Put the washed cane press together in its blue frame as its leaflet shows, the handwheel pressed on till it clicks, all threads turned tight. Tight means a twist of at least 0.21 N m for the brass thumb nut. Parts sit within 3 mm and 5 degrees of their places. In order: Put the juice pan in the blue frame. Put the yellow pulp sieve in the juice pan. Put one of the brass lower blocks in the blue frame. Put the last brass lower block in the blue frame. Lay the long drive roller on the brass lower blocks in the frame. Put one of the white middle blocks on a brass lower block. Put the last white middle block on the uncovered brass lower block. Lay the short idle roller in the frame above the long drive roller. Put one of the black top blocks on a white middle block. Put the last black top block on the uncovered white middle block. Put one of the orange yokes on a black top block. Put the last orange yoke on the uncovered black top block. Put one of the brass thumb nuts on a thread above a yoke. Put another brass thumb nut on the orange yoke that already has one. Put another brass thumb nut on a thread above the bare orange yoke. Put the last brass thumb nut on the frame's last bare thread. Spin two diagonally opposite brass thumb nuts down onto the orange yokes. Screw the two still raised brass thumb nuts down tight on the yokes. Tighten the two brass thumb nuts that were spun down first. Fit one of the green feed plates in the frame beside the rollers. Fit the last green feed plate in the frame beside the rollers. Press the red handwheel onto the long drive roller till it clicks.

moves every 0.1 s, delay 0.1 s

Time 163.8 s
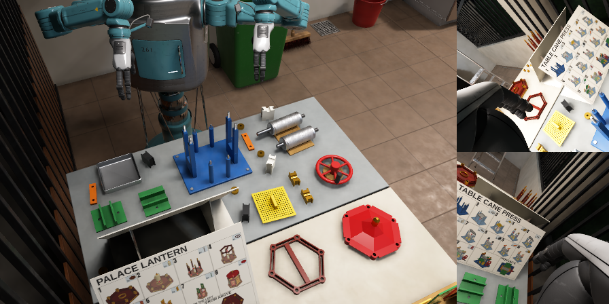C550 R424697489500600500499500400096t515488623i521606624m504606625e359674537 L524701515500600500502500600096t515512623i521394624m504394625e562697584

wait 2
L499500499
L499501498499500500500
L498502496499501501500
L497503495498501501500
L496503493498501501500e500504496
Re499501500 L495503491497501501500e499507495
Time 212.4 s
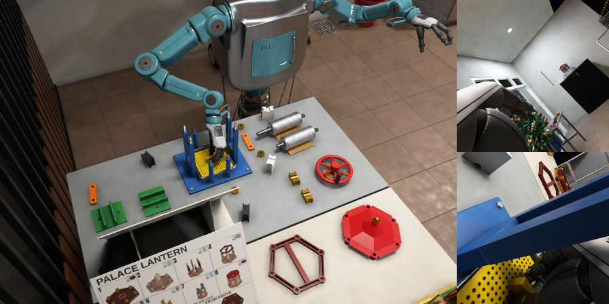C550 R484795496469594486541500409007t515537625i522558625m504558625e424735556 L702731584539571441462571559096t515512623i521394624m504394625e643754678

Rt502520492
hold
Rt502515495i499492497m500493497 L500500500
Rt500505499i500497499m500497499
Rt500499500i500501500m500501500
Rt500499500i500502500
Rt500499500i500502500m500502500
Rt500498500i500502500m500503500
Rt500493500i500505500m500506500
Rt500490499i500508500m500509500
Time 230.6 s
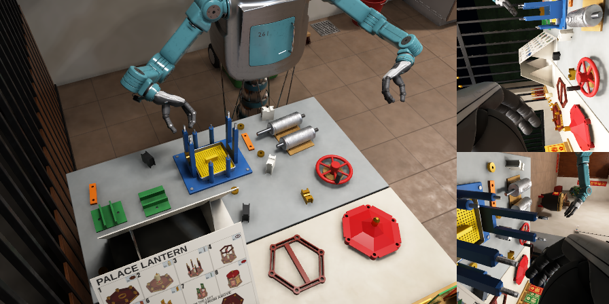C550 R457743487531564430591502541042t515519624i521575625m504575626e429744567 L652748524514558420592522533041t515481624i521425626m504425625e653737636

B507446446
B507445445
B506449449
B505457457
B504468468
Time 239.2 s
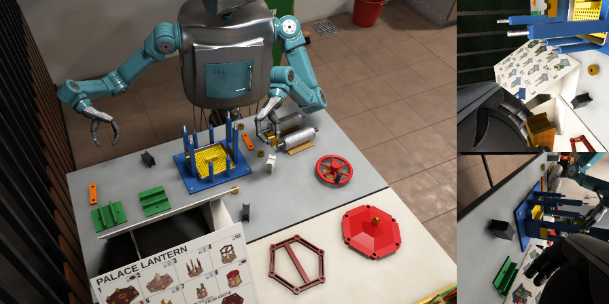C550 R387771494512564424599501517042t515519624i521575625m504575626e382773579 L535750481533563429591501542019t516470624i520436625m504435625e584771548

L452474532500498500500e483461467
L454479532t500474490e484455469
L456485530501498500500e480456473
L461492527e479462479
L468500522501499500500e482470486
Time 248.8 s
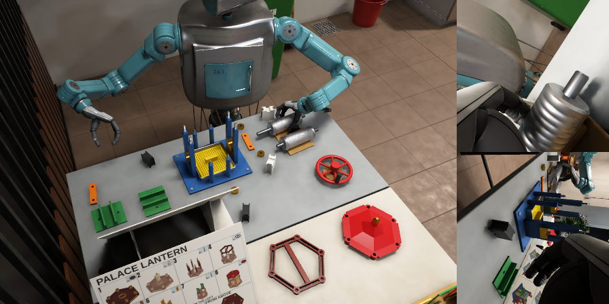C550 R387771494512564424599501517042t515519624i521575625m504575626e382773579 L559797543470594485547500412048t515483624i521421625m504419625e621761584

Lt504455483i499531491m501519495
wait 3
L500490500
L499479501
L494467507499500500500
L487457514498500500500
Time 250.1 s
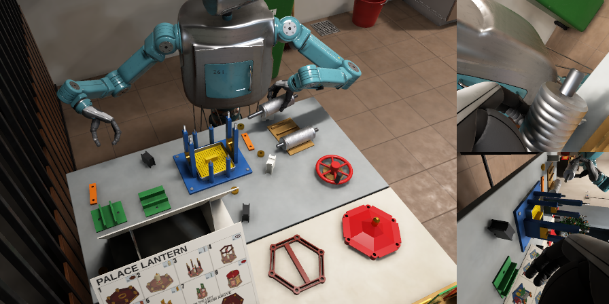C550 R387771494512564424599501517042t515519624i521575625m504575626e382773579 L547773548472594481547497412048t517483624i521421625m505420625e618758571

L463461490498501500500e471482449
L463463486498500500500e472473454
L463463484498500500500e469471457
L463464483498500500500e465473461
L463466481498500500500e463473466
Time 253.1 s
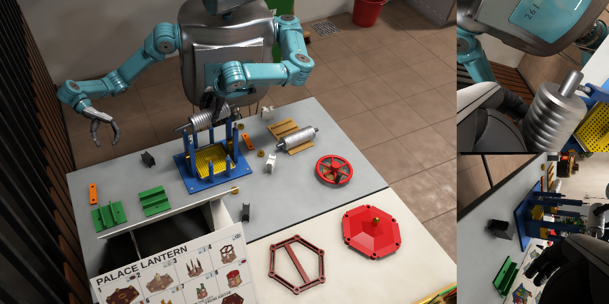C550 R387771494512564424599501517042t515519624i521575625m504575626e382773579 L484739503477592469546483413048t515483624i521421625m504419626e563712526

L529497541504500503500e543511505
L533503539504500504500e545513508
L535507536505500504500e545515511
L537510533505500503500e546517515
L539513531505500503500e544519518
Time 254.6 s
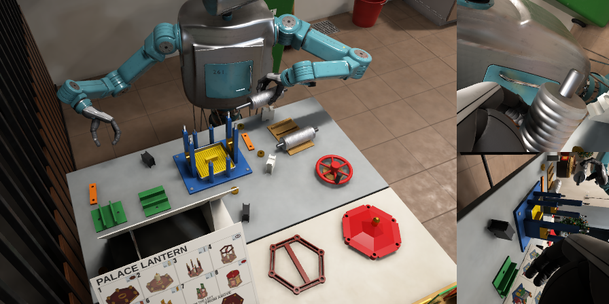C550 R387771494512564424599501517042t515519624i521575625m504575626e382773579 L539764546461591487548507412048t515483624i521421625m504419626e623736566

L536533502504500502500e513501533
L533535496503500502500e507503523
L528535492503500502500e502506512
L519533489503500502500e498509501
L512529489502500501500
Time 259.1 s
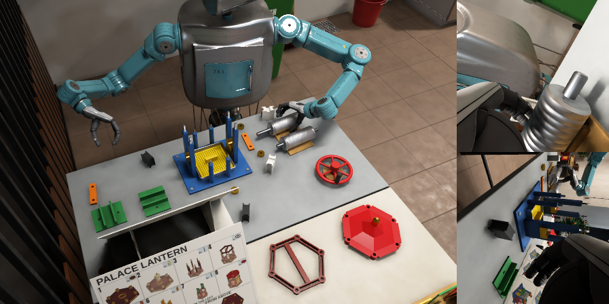C550 R387771494512564424599501517042t515519624i521575625m504575626e382772579 L559794543455589494547518414071t515496624i521409625m504410625e627743580

L498472501494500492500
L498473502493501491500
L498482501494501492500
L499496501496500495500
L500504500498500497500
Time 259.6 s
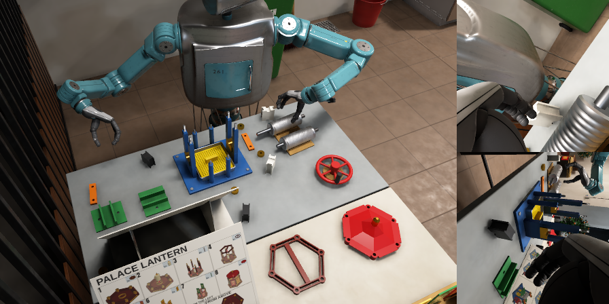C550 R387771494512564424599501517042t515519624i521575625m504575626e382772579 L559782543467593485548503412073t515497624i521409625m504409625e629738580

hold
hold
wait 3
L499501500
hold
hold
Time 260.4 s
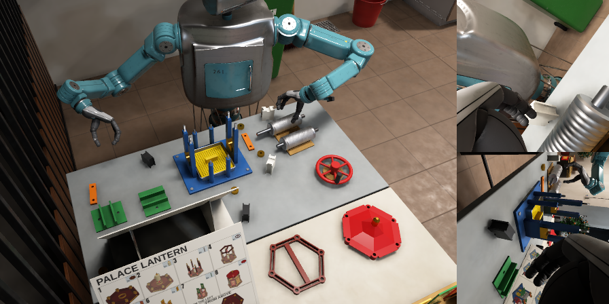C550 R387771494512564424599501517042t515519624i521575625m504575626e382772579 L559783543470594483548500412073t515497624i521409625m504409625e629738580

L500502500
L500510501
L500518501
L499524501
L499525500
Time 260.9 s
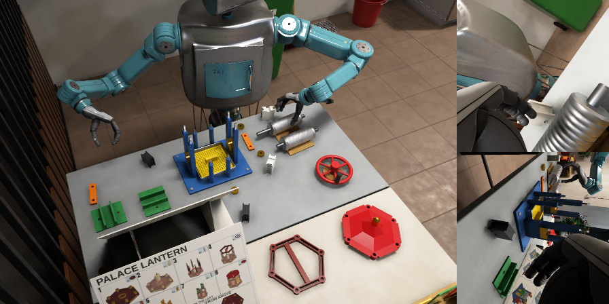C550 R387771494512564424599501517042t515519624i521575625m504575626e382772579 L559787544470594484548500412073t515497624i521409625m504409625e628739580

L500521500500501500500
L501516500t500496500i500503500m500503500
L500509500t500494500i500505500m500505500
L500503500i500505500m500505500
Lt500495500i500505500m500505500
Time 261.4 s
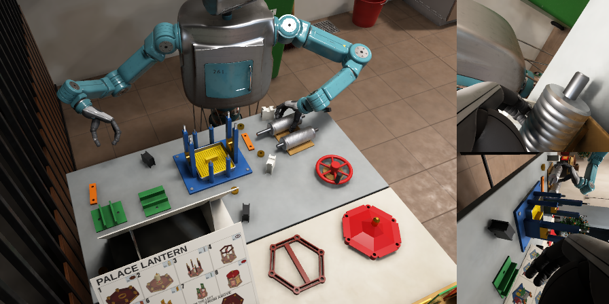C550 R387771494512564424599501517042t515519624i521575625m504575626e382772579 L559797544470594484547500412068t515494624i521412625m504411625e628743580

Lt500495500i500505500m500505500
Lt500495500i500505500m500505500
Lt500496500i500505500m500505500
Lt500496500i500505500m500505500
Lt500501500i500505500m500505500
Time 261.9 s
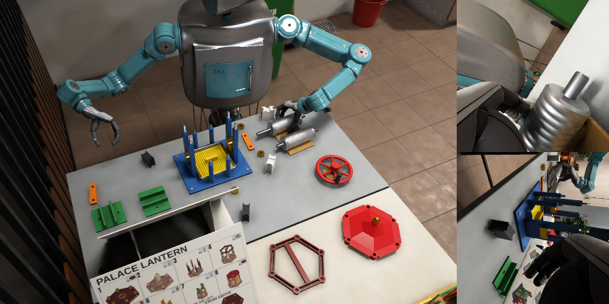C550 R387771494512564424599501517042t515519624i521575625m504575626e382772579 L559797544470594484547500412053t515487624i521419625m504419625e628743580

Lt500492500i500505500m500502500
Lt502473495i499516497m500508498
Lt504457487i499526493m500513496
Lt504455484i499529492m500515495
Lt505454483i499531491m500518495
hold
Li499532491
hold
L500498500
L500490500
L500478500e503489500
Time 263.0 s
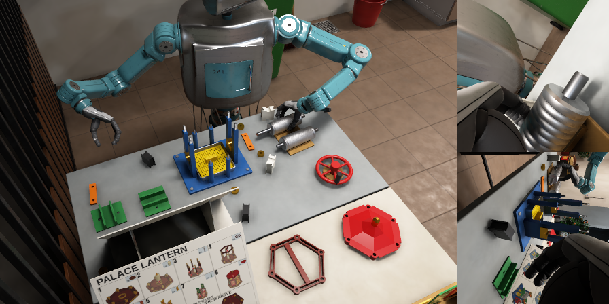C550 R387771494512564424599501517042t515519624i521575625m504575626e382772579 L559797544470594484547500412048t515484624i520422625m504421625e628743580

L499462499
L498449500t501454483
L496444498
L494444496500501500500
L489445493
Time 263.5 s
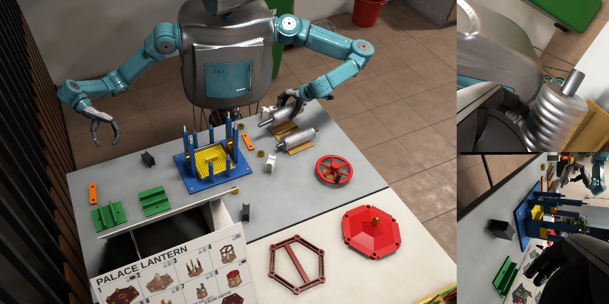C550 R387771494512564424599501517042t515519624i521575625m504575626e382772579 L558775543470594484547500412048t518485625i520422625m503422625e628735576

L485446491500501501500t499454482e491487473
L481448488500501501500e487485467
L478451485e482486463
L473455483500501500500e477485460
L469459481e473483460
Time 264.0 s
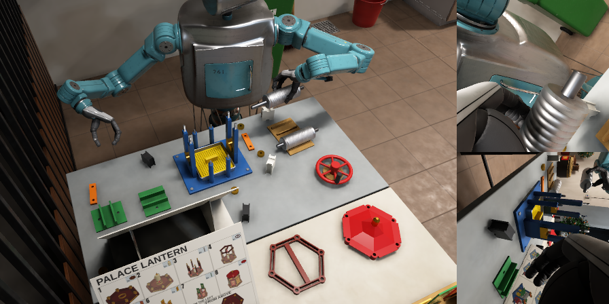C550 R387771494512564424599501517042t515519624i521575625m504575626e382772579 L550751537470594485546500411048t516484624i520422625m503421625e622730563

L465463479500501500500e469482461
L463467476500501501500e465481463
L461472475499501501500e464482467
L459476474e461483470
L457481473499501501500e458484473
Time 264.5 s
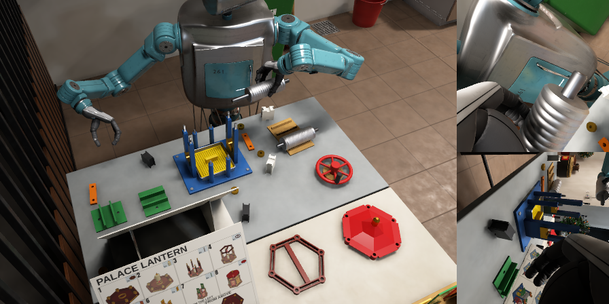C550 R387771494512564424599501516042t515519624i521575625m504575626e382773579 L531734526469594486544501410048t515485624i520422625m503421625e605721542

L456486472e456485477
L456491472e455487480
L456495472499501500500t501454483i501531491m501517495e452489483
L456502471e452492487
L456507472e451494490
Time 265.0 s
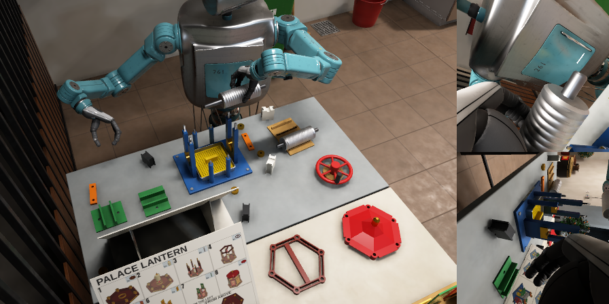C550 R387771494512564424599501516042t515519624i521575625m504575626e382773579 L508729511469594487542501409048t515485624i520422625m504421625e580714529

L459515473499501501500e454498494
L463522476e457499496
L471528480e470500500
L480530486e480501500
L490527493e493502500
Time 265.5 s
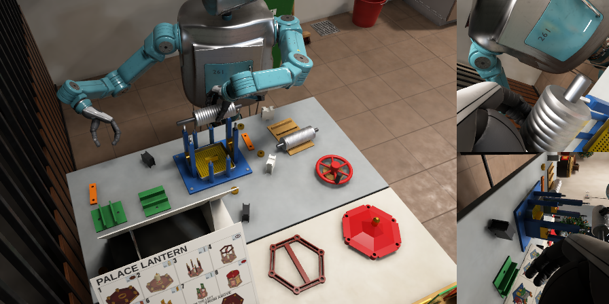C550 R387771494512564424599501516042t515519624i521575625m504575626e382772579 L487739497469594487540501409048t512484624i523422625m505420626e556713526

L497521497e501502499
L501510499499501500500t505454483e503500500
L502501500e501499500
Le502498501
hold
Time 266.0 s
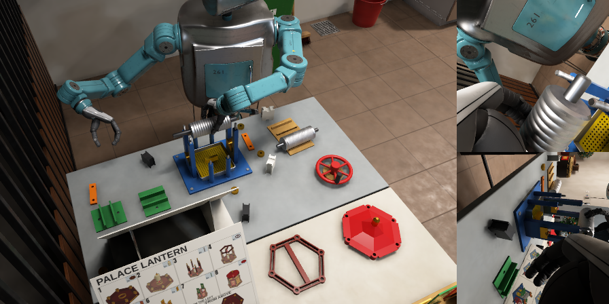C550 R387771494512564424599501517042t515519624i521575625m504575626e382773579 L484749495469594487540500408048t513484624i523422625m505420626e554714526

Lt506454483
hold
hold
L500496501
hold
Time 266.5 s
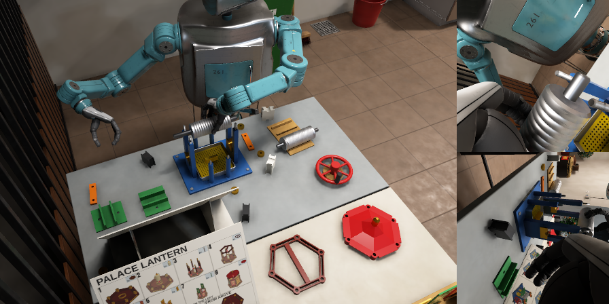C550 R387771494512564424599501517042t515519624i521575625m504575626e382773579 L484749495469594487540500408048t514485624i523422625m505421626e554714526

L500496501
hold
L501496501
Lt506454483i497531491
L501498501499498502500
L500502501499496503500
L501507502499497503500
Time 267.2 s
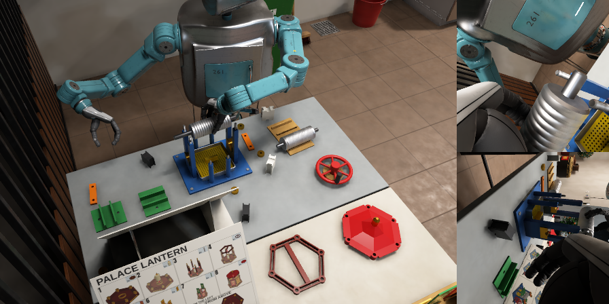C550 R387771494512564424599501517042t515519624i521575625m504575626e382773579 L484750495468593485541500409048t517485625i521422625m504421626e555714526

L501511501
L500518501e505510500
L500528501e505514500
L501534501e505518500
L501537501t501454482e503520500
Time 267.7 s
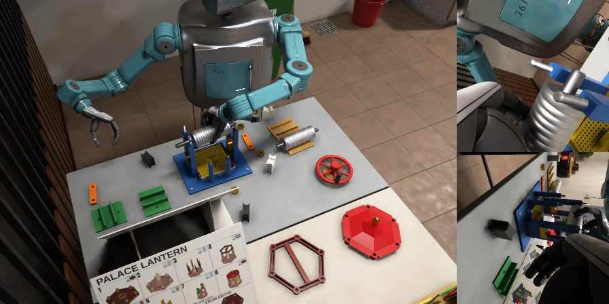C550 R387771494512564424599501517042t515519624i521575625m504575626e382773579 L484764495466593484543500410048t518485625i520422625m504422625e560722525

L500534501e501519501
L500531501e501517502
L500524501e501513502
L501517501e501509501
L502510500e501505500
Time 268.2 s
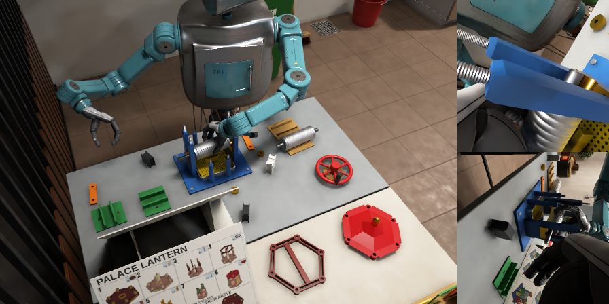C550 R387771494512564424599501517042t515519624i521575625m504575626e382772579 L483779496466593484543501410048t517485624i520422625m504422625e560730526

L501504500500499500500e501502500
Le501499500
hold
L500499500
L500497500500500500500
hold
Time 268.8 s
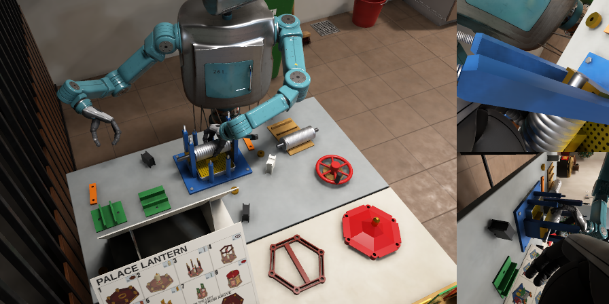C550 R387771494512564424599501517042t515519624i521575625m504575626e382772579 L484781496466593484543500410048t514485624i521422625m504421625e560732526

hold
hold
L501497501500500500500
hold
hold
L500497500
L501497501
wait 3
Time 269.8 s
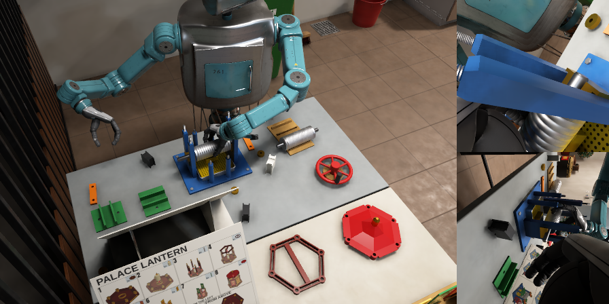C550 R387771494512564424599501517042t515519624i521575625m504575626e382772579 L484781496466593485543500409048t514485624i521422625m504421625e560732526

R508491501500501500500 Lt504461489i500525494m500514496
R517482501501502500500 L500500500t501485498i500510499m500506499
R526473500501502500500 Lt500501500i500499500m500499500
R533467499501503500500 Lt500501500
R541464499501504499500 L500500500t500501500i499498500m500498500
